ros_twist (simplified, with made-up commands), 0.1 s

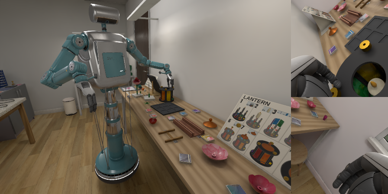R 400 -387 242, 0 0 -100, 97 -25 0, 30, tips 15 25 124, 21 69 125, 4 70 126. L 299 581 151, 1 0 -100, -90 44 -1, 26, tips 15 -22 124, 15 -82 125, 6 -44 74. Base. Camera 1021 -690 499, -62 72 -31, 77 64 -3

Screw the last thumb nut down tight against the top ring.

right_twist: {linear: {x: 0.000, y: 0.000, z: 0.000}, angular: {x: 0.00, y: 0.00, z: 0.00}}
right_gripper: {position: 0.030}
right_thumb: {thumb_x: 0.000, thumb_y: 0.000, thumb_z: 0.000}
right_index: {index_x: 0.000, index_y: 0.000, index_z: 0.000}
right_middle: {middle_x: 0.000, middle_y: 0.000, middle_z: 0.000}
left_twist: {linear: {x: 0.000, y: 0.000, z: 0.000}, angular: {x: 0.00, y: 0.00, z: 0.00}}
left_gripper: {position: 0.026}
left_thumb: {thumb_x: 0.000, thumb_y: 0.000, thumb_z: 0.000}
left_index: {index_x: 0.000, index_y: 0.046, index_z: 0.000}
left_middle: {middle_x: 0.000, middle_y: 0.000, middle_z: 0.000}
cmd_vel: {linear: {x: 0.000, y: 0.000}, angular: {z: 0.00}}
